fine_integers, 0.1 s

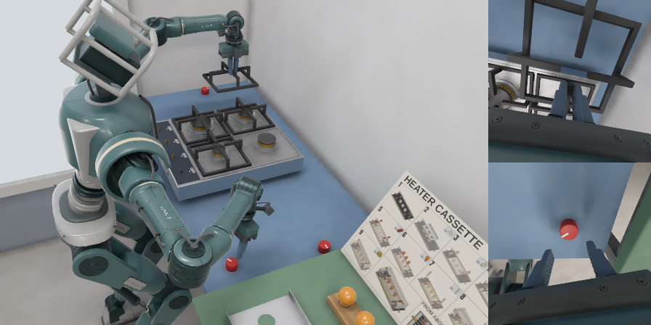R 273 -350 83, -21 -5 -98, 25 -97 -1, 54. L 579 382 234, 0 -1 -100, 100 -1 0, 10. Base. Camera -85 -1105 1066, 35 70 -62, 91 -41 6
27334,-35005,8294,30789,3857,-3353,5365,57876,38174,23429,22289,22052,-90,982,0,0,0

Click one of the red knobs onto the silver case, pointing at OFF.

27296,-35011,8275,30797,3860,-3343,5365,57459,33475,26129,23506,20755,-95,0,-2,-1,0
